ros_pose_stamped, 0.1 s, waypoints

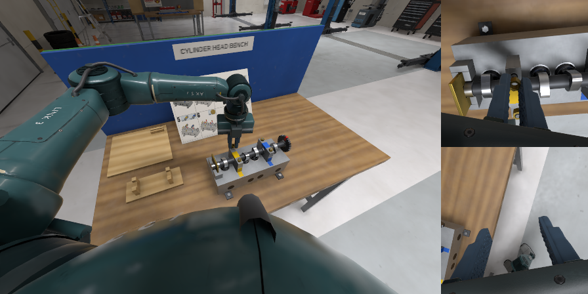R 376 -418 389, 28 -15 -95, -51 -86 -1, 58. L 469 32 171, 0 -1 -100, 23 -97 1, 12. Base. Head 10 49. Camera 106 14 567, 65 12 -75, 18 -98 0
right_pose: {position: {x: 0.3763, y: -0.4178, z: 0.3891}, orientation: {x: 0.952, y: -0.261, z: 0.156, w: 0.036}}
right_gripper: {position: 0.0585}
left_pose: {position: {x: 0.4690, y: 0.0317, z: 0.1714}, orientation: {x: 0.993, y: 0.114, z: -0.003, w: 0.005}}
left_gripper: {position: 0.0120}
base: {forward: 0.0000, left: 0.0000, turn_left: 0.000}
head: {pan: 0.177, tilt: 0.849}

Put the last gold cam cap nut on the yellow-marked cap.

right_pose: {position: {x: 0.3759, y: -0.4176, z: 0.3893}, orientation: {x: 0.952, y: -0.259, z: 0.157, w: 0.037}}
left_pose: {position: {x: 0.4683, y: 0.0325, z: 0.1679}, orientation: {x: 0.994, y: 0.113, z: -0.004, w: 0.002}}
left_gripper: {position: 0.0000}
base: {forward: -0.0001, left: 0.0002, turn_left: 0.000}
